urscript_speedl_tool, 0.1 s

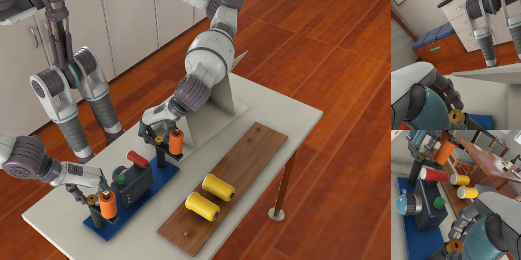R -306 927 666, 0 100 0, 99 0 16, 19, tips 21 38 153, 34 78 154, 9 77 153. L -124 926 908, 0 100 0, 100 0 -9, 20, tips 22 -37 153, 33 -77 154, 9 -78 154. Base. Camera 1080, 0 70 71, 100 0 0

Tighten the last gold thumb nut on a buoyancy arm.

speedl(in_tool([0.000, 0.000, 0.000, 0.00, 0.00, -0.12]), a=5) # right
rq_move(212) # right
set_thumb([0.000, 0.000, 0.000]) # right
set_index([0.000, 0.010, 0.000]) # right
set_middle([0.000, 0.010, 0.000]) # right
speedl(in_tool([0.000, 0.000, 0.000, -0.01, 0.00, -0.07]), a=5) # left
rq_move(210) # left
set_thumb([0.000, 0.000, 0.000]) # left
set_index([0.000, 0.000, 0.000]) # left
set_middle([0.001, -0.010, 0.000]) # left
set_base([0.000, 0.000, 0.00])
